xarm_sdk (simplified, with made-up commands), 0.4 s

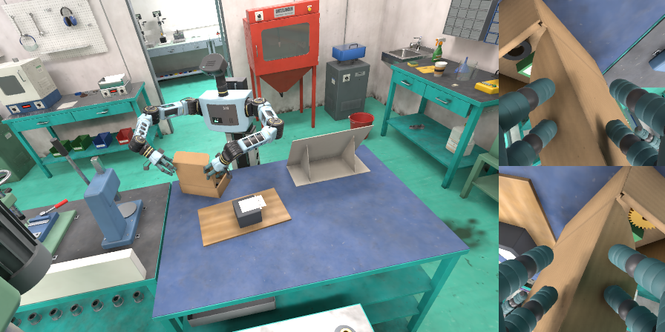R 579 -113 172, -6 69 -72, -82 -45 -36, 40, tips 18 -28 131, 19 27 131, -19 26 131, -19 -28 131. L 579 113 172, -4 -69 -72, 83 -43 36, 39, tips 18 28 131, 19 -28 131, -19 -28 131, -19 28 131. Base. Camera 1461 707 936, -74 -32 -58, -31 94 -13
right.set_servo_cartesian([579.5, -112.9, 171.7, -153.6, 36.3, -44.8])
right.set_gripper_position(302)
right.move_thumb(18.1, -28.4, 130.5)
right.move_index(18.6, 27.5, 130.8)
right.move_middle(-18.6, 25.9, 131.1)
right.move_ring(-18.6, -27.8, 130.7)
left.set_servo_cartesian([578.7, 113.4, 171.5, 153.4, 36.1, 46.1])
left.set_gripper_position(299)
left.move_thumb(18.4, 28.0, 131.0)
left.move_index(18.6, -27.6, 131.1)
left.move_middle(-18.6, -28.2, 130.8)
left.move_ring(-18.6, 27.6, 131.1)
base.move(0.0, 0.0, 0.0)

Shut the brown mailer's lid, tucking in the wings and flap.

right.set_servo_cartesian([540.4, -112.1, 155.4, -145.0, 28.6, -41.9])
right.set_gripper_position(300)
right.move_thumb(18.1, -29.0, 130.4)
right.move_index(18.6, 27.3, 130.7)
right.move_middle(-18.6, 24.7, 130.9)
right.move_ring(-18.6, -28.3, 130.8)
left.set_servo_cartesian([545.7, 114.4, 154.8, 144.9, 28.1, 40.3])
left.set_gripper_position(300)
left.move_thumb(18.4, 27.9, 130.9)
left.move_middle(-18.6, -25.6, 130.3)
left.move_ring(-18.6, 27.9, 130.8)
base.move(-0.1, 0.0, 0.0)
